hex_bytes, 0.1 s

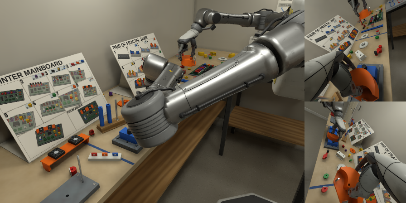R 182 346 1215, 0 100 0, -92 0 -40, 36, tips 12 13 134, 16 82 135, 7 49 68, -11 46 60. L 17 453 890, 5 100 2, 15 1 -99, 36, tips 12 -13 134, 17 -83 135, 7 -48 68, -11 -46 60. Base. Camera 533, 0 45 89, 100 0 0

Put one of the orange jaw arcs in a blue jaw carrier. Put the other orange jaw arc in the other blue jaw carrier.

800800800800800800CC9800800800800800800800800800800800800801807836800800800CA4800800800800800800800800800800800800800800800
